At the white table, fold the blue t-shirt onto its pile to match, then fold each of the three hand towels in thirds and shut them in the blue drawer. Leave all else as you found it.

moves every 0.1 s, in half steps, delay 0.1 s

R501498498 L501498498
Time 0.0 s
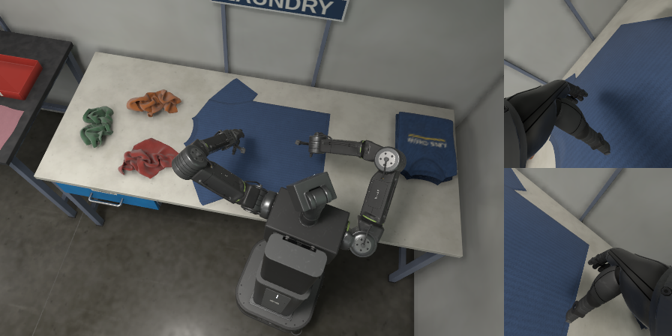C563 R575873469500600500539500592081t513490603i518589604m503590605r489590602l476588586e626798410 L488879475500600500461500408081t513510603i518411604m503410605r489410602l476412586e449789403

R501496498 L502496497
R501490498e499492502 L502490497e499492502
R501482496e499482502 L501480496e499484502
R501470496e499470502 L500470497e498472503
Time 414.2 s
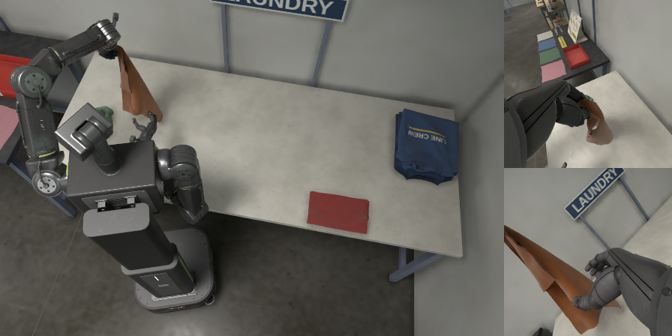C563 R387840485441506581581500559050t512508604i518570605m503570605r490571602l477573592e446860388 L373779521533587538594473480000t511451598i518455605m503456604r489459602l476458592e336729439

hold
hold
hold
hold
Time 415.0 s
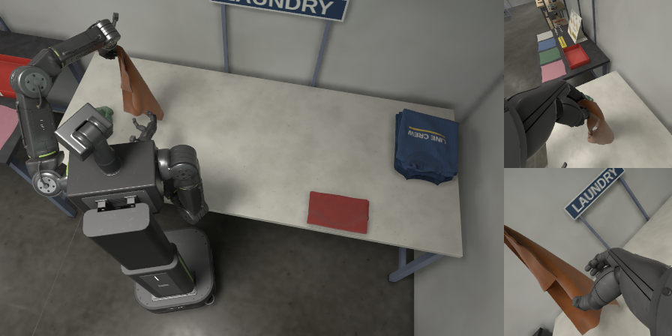C563 R387840485441506581581500559050t512508604i518570605m503570605r490571602l477573592e446860388 L373779521533587538594473480000t511451598i518455605m503456604r489459602l476458592e336729439

hold
hold
hold
hold
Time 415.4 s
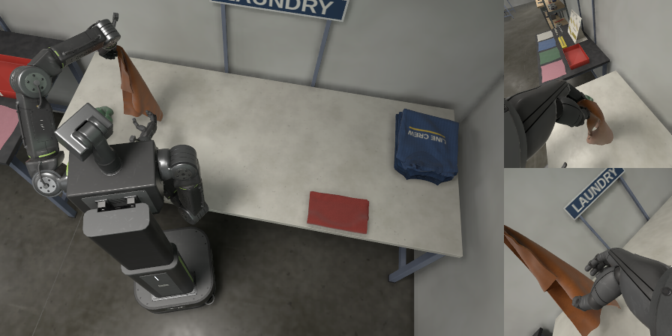C563 R387840485441506581581500559050t512508604i518570605m503570605r490571602l477573592e446860388 L373779521533587538594473480000t511451598i518455605m503456604r489459602l476458592e336729439

hold
hold
hold
hold
hold
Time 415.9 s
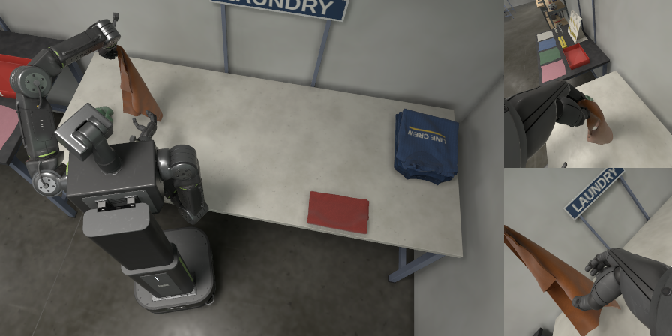C563 R387840485441506581581500559050t512508604i518570605m503570605r490571602l477573592e446860388 L373779521533587538594473480000t511451598i518455605m503456604r489459602l476458592e336729439

hold
hold
hold
hold
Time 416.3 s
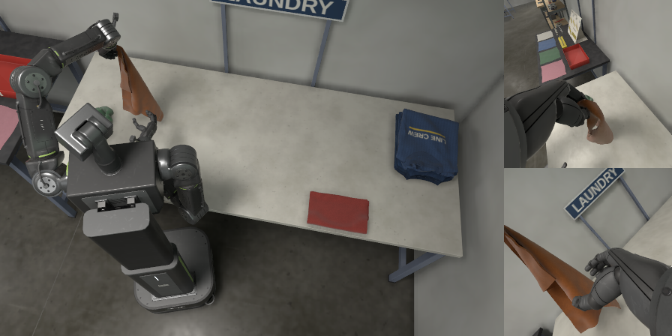C563 R387840485441506581581500559050t512508604i518570605m503570605r490571602l477573592e446860388 L373779521533587538594473480000t511451598i518455605m503456604r489459602l476458592e336729439

hold
hold
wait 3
R499492514500496500500t500501500i500499500m500499500r500499500l500499500
R497484530500492500500m501500500r500498500l500498500
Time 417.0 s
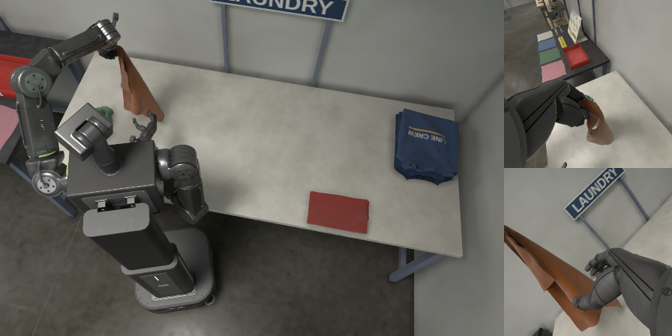C563 R387840485441506581581500559049t512508604i518570605m503570605r490571602l477572592e446860388 L373779521533586538594473480000t511451598i518455605m503456604r489459602l476458592e336729439

R495478546500490500500t501506500i500497500m500499500e509506562
R495476551500488500500t500502500i500498500m500498500r500498500l500498500e520504577
R495474554500488500500t501508500i500496500m500497500l500499500e522502581
R496474552498488499500t500501500i500499500m500498500r500498500l500499500e517500575
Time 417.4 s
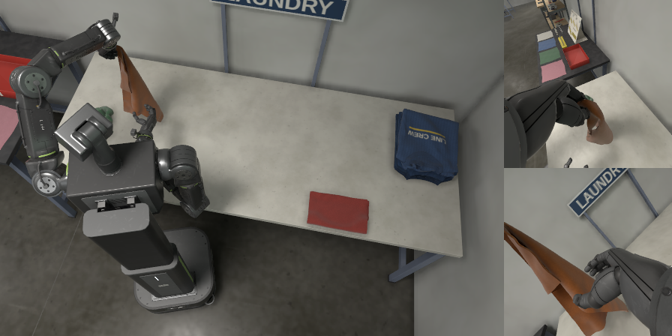C563 R386837492437506577578500563044t513512604i518568605m503569605r490569602l477570592e446861395 L373779521533586538594473480000t511451598i518455605m503456604r489459602l476458592e336729439

R495474551500488500500t500503500i500498500e511498568
R494474548501488498500t500498500i500500501m500499500l500499500e516494572
R489480542t500498500i500500501e509494564
R486484535500494500500i500501500m500499500e497494550
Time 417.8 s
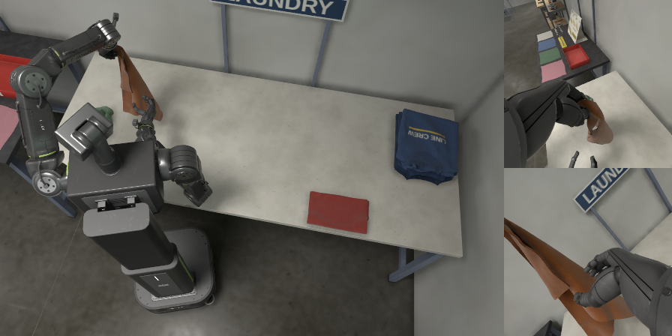C563 R384833500432506573573500568040t513514605i518566606m503567605r490567602l477569592e449861407 L373779521533586538594473480000t511451598i518455605m503456604r489459602l476458592e336729439

R483490530i500500499e485496536
R481490526m500499500r500499500e480496530
R479492524e478494529
R479492524t500501500l500499500
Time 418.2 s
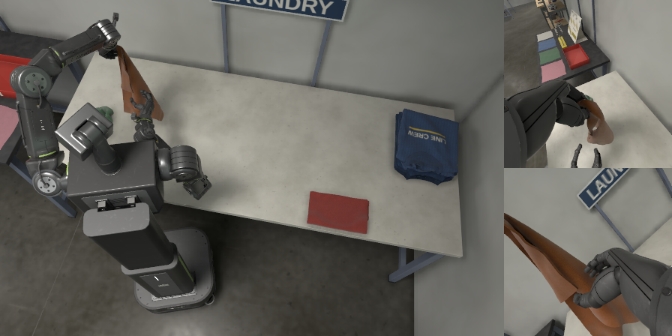C563 R382831506431506572572500569041t513513604i518566605m503566605r490567602l477569592e448860414 L373779521533587538594473480000t511451598i518455605m503456604r489459602l476458592e336729438

R479492524i500499500
R480492523
R486494515
hold
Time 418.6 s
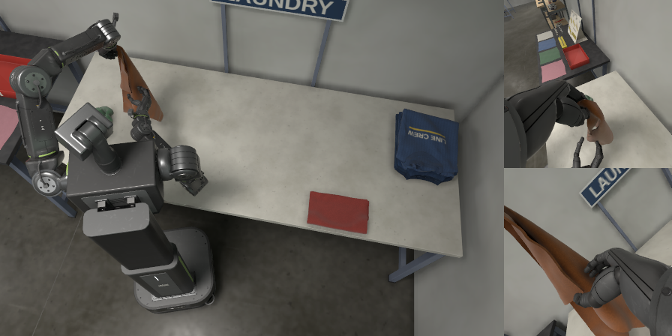C563 R378830510431506572572500569040t513513604i518565605m503566605r490566602l477568592e443859418 L373779521533587538594473480000t511451598i518455605m503456604r489459602l476458592e336728439

hold
hold
hold
hold
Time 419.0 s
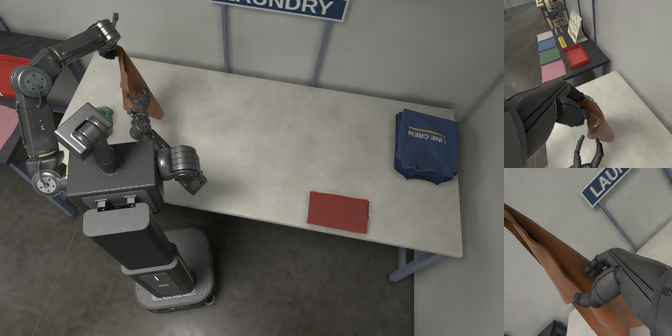C563 R378830511431507572572500569040t513513604i518565605m503566605r490566602l477568592e443859419 L373779521533587538594473480000t511451598i518455605m503456604r489459602l476458592e336728438

hold
hold
hold
hold
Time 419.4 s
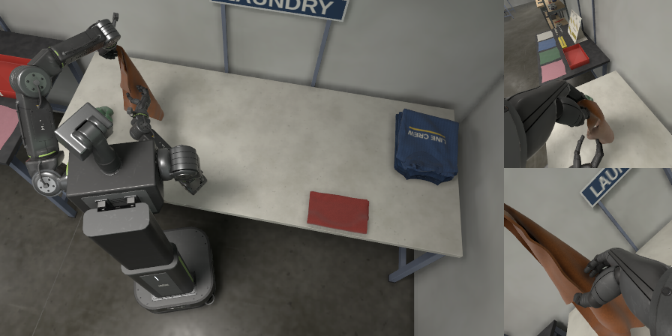C563 R378830511431507572572500569040t513513604i518565605m503566605r490566602l477568592e443859419 L373779521533587538594473480000t511451598i518455605m503456604r489459602l476458592e336728439

hold
hold
hold
hold
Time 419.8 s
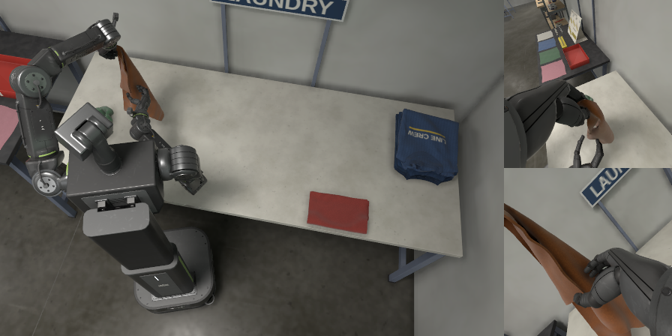C563 R378830511431507572572500569040t513513604i518565605m503566605r490566602l477568592e443859419 L373779521533587538594473480000t511451598i518455605m503456604r489459602l476458592e336728438

hold
hold
hold
hold
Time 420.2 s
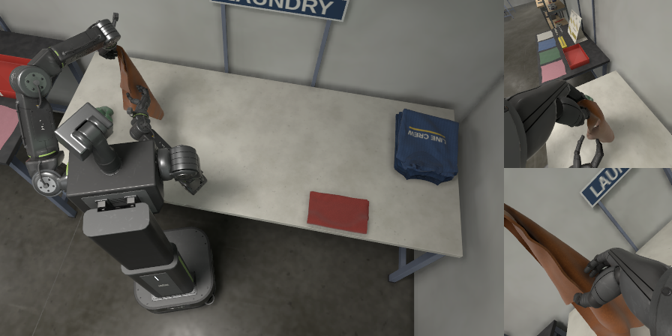C563 R378830511431507572572500569040t513513604i518565605m503566605r490566602l477568592e443859419 L373779521533587538594473480000t511451598i518455605m503456604r489459602l476458592e336728439

hold
hold
hold
hold
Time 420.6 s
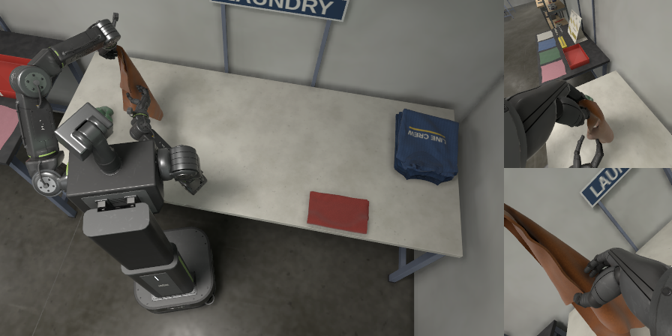C563 R378830511431507572572500569040t513513604i518565605m503566605r490566602l477568592e443859419 L373779521533587538594473480000t511451598i518455605m503456604r489459602l476458592e336728439

hold
hold
hold
hold
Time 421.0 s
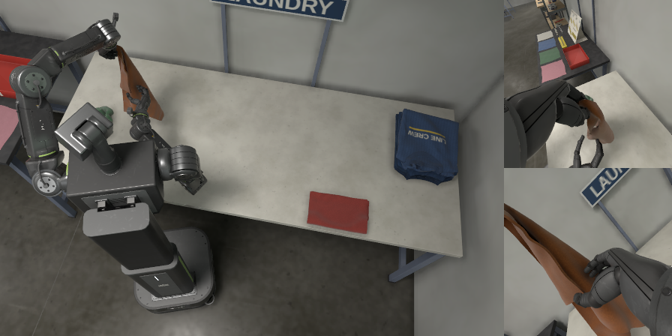C563 R378830511431507572572500569040t513513604i518565605m503566605r490566602l477568592e443859419 L373779521533587538594473480000t511451598i518455605m503456604r489459602l476458592e336728438

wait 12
R496500502
R491500506
R486498509
R486498509
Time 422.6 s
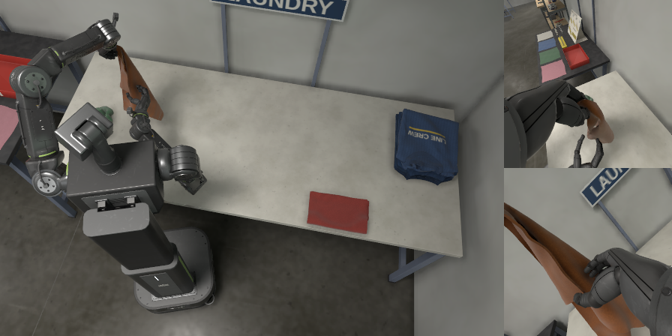C563 R377830511431507572572500569040t513513604i518565605m503566605r490566602l477568592e442859419 L373779521533587538594473480000t511451598i518455605m503456604r489459602l476458592e336728439

R484498508
R484498508
R484498505
R483498502
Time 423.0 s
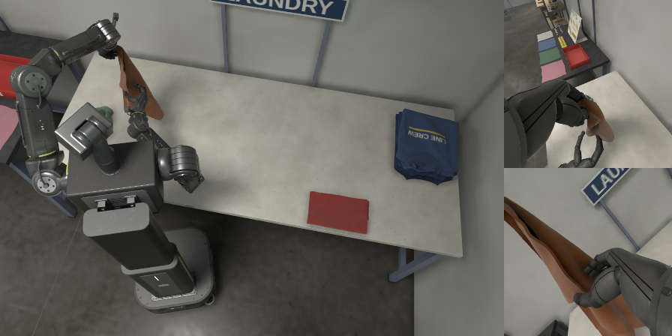C563 R375830513431506572572500569040t513513604i518565605m503566605r490566602l477568592e440858420 L373779521533587538594473480000t511451598i518455605m503456604r489459602l476458592e336728439

R483498500
R481498498
R481500498
R482500497
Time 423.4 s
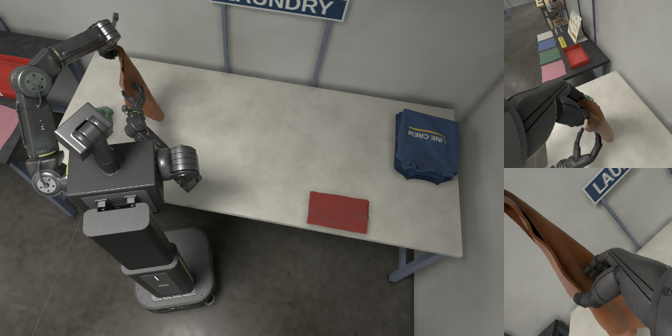C563 R371830514431507572572500569040t513513604i518565605m503566605r490566602l477568592e437858421 L373779521533587538594473480000t511451598i518455605m503456604r489459602l476458592e336728438

R481498496e488496509
R479498494e487496510
R478498493e490496513
R479500494e492496514
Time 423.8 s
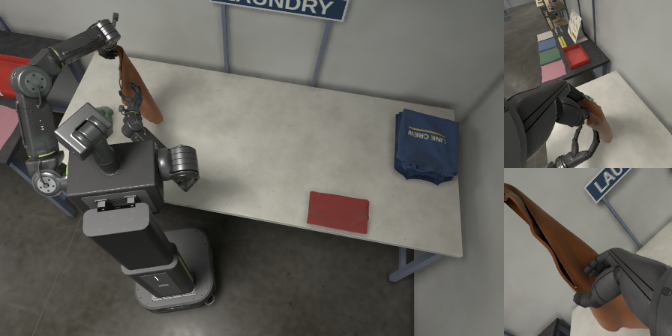C563 R369830513431506572572500569040t513513604i518565605m503566605r490566602l477568592e435857422 L373779521533587538594473480000t511451598i518455605m503456604r489459602l476458592e336728438

R485498494e495496514
hold
hold
hold
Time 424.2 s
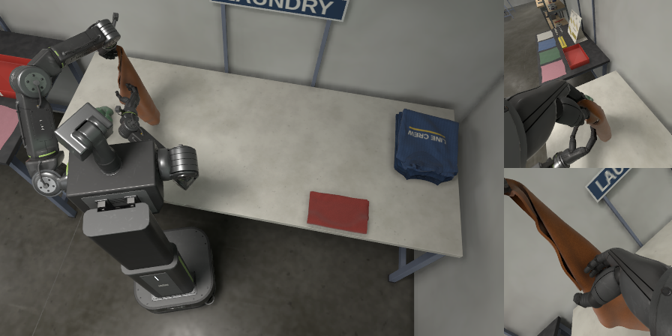C563 R366830513431506572572500569040t513513604i518565605m503566605r490566602l477568592e434857423 L373779521533586538594473480000t511451598i518455605m503456604r489459602l476458592e336729438

hold
hold
hold
hold
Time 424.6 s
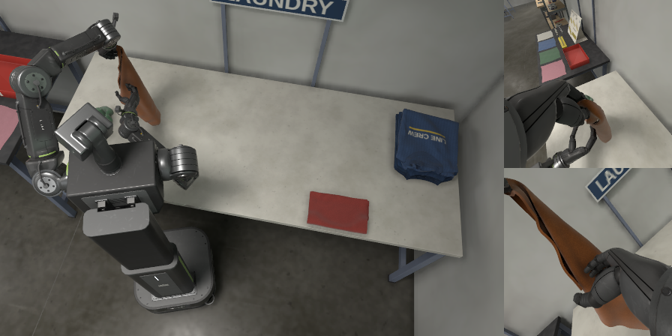C563 R366830513431507572572500569040t513513604i518565605m503566605r490566602l477568592e434857423 L373779521533586538594473480000t511451598i518455605m503456604r489459602l476458592e336729438

hold
hold
R516504485500502500500t500499500i500501500m500501500r500501500l500501500
R533508472500504500500t500498500i500502500m500502500r500502500l500502500
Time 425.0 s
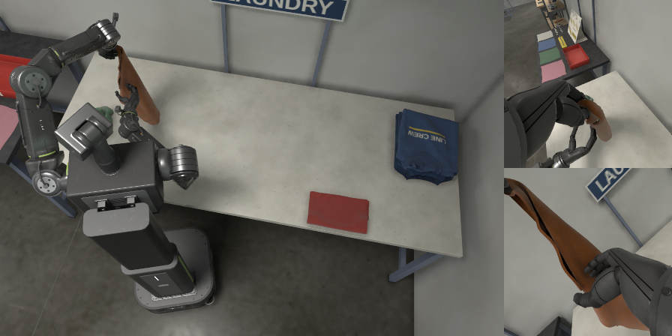C563 R366830513431507572572500569040t513513604i518565605m503566605r490566602l477568592e434857423 L373779521533586538594473480000t511451598i518455605m503456604r489459602l476458592e336729438

R547510460500506500500
R552510457500506500500t500497500i500502500m500502500r500502500l500502500
R552512457500506500500
R549516457500508500500t500497500i500502500m500502500r500502500l500502500e542510461
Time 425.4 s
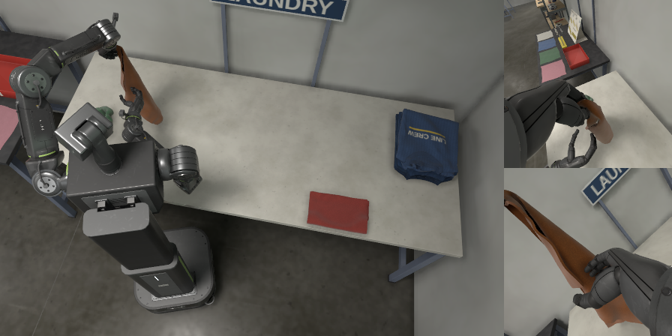C563 R373832507433507574574500567044t513511604i518568605m503568605r490569602l476570592e440859416 L373779521533586538594473480000t511451598i518455605m503456604r489459602l476458592e336729438

R540532460500510500500
R528550463500512500500t500498500i500503500m500502500r500502500l500502500
R518564466501514498500t500498500m500502500r500502500
R514570465503516500500t500498500i500502500m500502500r500502500l501502500
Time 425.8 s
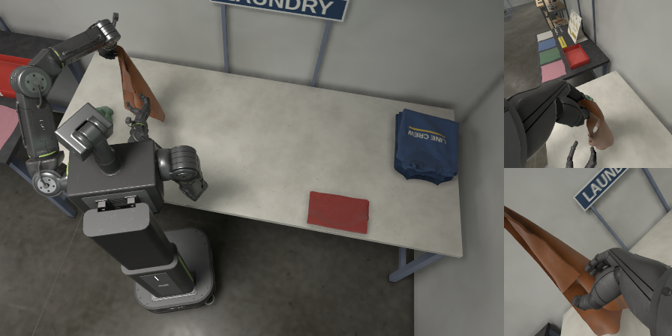C563 R379836502436507577577500564048t513509604i518570605m503570605r490570602l476572592e444860411 L373779521533587538594473480000t511451598i518455605m503456604r489459602l476458592e336729438

R511574466502516501500t500498500i500502500m500502500r500502500
R511574466500516500500t500498500i500502500m500502500r500502500l500502500
R511574466500516500500t500498500i500502500m500502500r500502500e500500470
R511570468500516500500
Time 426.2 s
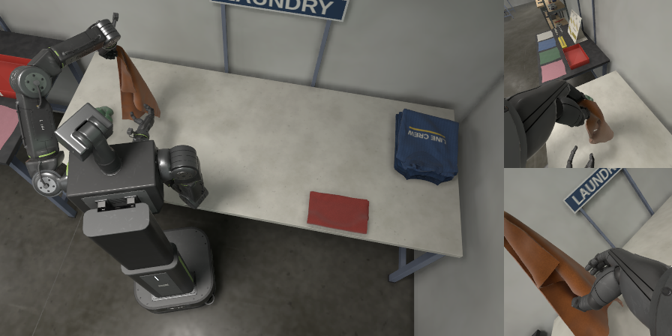C563 R381848497443507582582500557053t512507604i518572605m503572605r490573602l477575592e445861404 L373779521533587538594473480000t511451598i518455605m503456604r489459602l476458592e336729439

R508550476
R504528485
hold
hold
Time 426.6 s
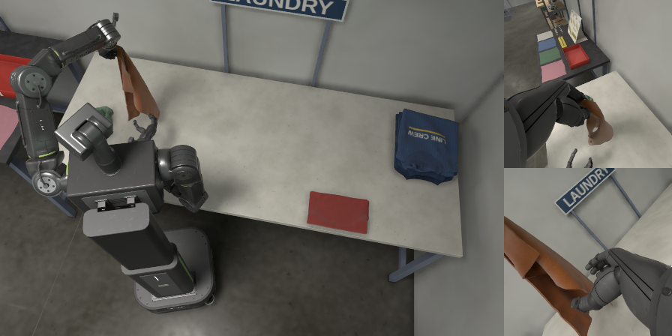C563 R383857493449506585586500552056t512505604i518573605m503573605r489574602l477575592e445861400 L373779521533587538594473480000t511451598i518455605m503456604r489459602l476458592e336729439

hold
hold
hold
hold
